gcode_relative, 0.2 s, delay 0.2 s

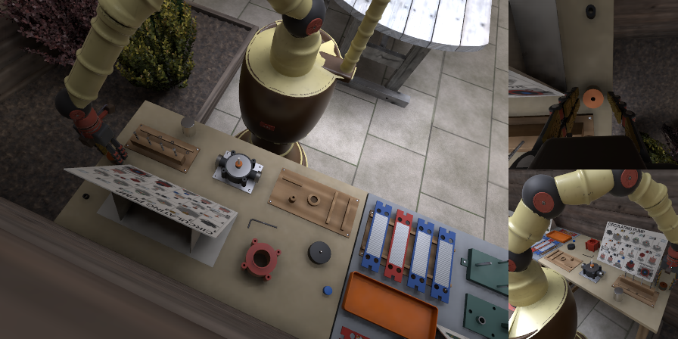R 564 -441 834, 1 0 -100, 0 -100 0, 60. Base. Camera 827 124 1756, -41 -9 -91, -39 92 8

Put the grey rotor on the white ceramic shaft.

G91 G1 X0.0 Y0.0 Z0.0 A0.0 B0.0 C0.0 S31.3
